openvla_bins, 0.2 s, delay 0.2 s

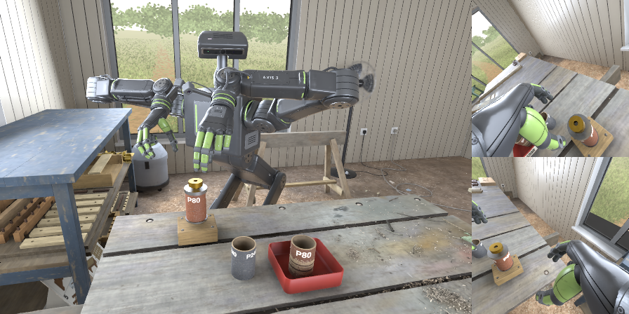R -216 -18 811, 38 93 -3, -64 24 -73, 69, tips 15 4 125, 24 89 125, 7 88 125, -10 40 66, -21 39 59. L -72 12 655, -13 97 19, 12 -17 98, 77, tips 15 -1 124, 24 -92 126, 6 -92 125, -10 -41 62, -22 -40 57. Base. Camera 441, 2 -95 -33

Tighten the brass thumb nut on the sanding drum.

128 128 128 128 128 128 184 128 128 128 128 128 128 128 128 128 128 128 128 128 128 128 146 123 117 111 112 138 202 128 128 128 128 128 128 128 128 128 128 128 129 128 128 128 128 128 128
